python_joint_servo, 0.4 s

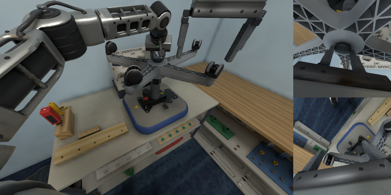R joints 134 25 -103 90 -51 98 -117, 392 -84 526, 0 0 -100, 0 100 0, 110. L joints 105 9 -97 58 80 -73 54, 648 47 411, 53 0 -85, -3 100 -1, 45. Torso joints 479. Base. Head 10 44. Camera 117 14 617, 71 13 -69, 17 -98 0
right.servo_j([2.339, 0.435, -1.790, 1.567, -0.883, 1.703, -2.041])
right.gripper.move(0.110)
left.servo_j([1.824, 0.159, -1.697, 1.019, 1.401, -1.276, 0.938])
left.gripper.move(0.045)
torso.move(0.479)
base.move(0.000, 0.000, 0.000)
head.move(0.175, 0.763)

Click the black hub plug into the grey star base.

right.servo_j([2.334, 0.429, -1.791, 1.550, -0.884, 1.709, -2.051])
left.servo_j([1.788, 0.147, -1.708, 0.994, 1.407, -1.269, 0.923])
left.gripper.move(0.035)
torso.move(0.477)
head.move(0.176, 0.763)
